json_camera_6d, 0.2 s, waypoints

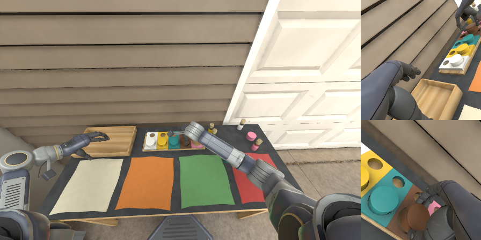R 30 112 733, 0 69 72, -11 -72 69, 47, tips 15 14 124, 24 75 125, 6 76 125, -10 43 56, -22 42 51. L -401 138 591, 26 39 88, -56 81 -20, 96, tips 15 12 123, 21 -106 124, 4 -106 125, -13 -107 122, -28 -104 102. Base. Camera 673, 0 -70 -72
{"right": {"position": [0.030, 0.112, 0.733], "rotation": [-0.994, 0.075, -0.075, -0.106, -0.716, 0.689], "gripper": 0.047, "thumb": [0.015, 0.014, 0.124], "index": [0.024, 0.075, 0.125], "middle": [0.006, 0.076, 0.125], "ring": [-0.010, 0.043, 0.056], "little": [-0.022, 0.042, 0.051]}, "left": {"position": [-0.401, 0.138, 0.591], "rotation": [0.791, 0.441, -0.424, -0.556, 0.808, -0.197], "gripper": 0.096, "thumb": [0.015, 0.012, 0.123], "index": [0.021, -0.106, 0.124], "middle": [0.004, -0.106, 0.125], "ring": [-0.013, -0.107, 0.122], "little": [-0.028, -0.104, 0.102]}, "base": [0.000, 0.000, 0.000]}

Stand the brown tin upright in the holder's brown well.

{"right": {"position": [0.030, 0.115, 0.736], "rotation": [-0.995, 0.070, -0.073, -0.102, -0.713, 0.694], "gripper": 0.033, "thumb": [0.016, 0.031, 0.121], "index": [0.023, 0.066, 0.124], "middle": [0.006, 0.067, 0.123], "ring": [-0.010, 0.042, 0.056], "little": [-0.022, 0.042, 0.051]}, "left": {"position": [-0.401, 0.138, 0.591], "rotation": [0.791, 0.442, -0.422, -0.556, 0.807, -0.196], "gripper": 0.096, "thumb": [0.015, 0.012, 0.123], "index": [0.021, -0.106, 0.124], "middle": [0.004, -0.106, 0.125], "ring": [-0.013, -0.107, 0.122], "little": [-0.028, -0.104, 0.102]}, "base": [0.000, 0.000, 0.001]}
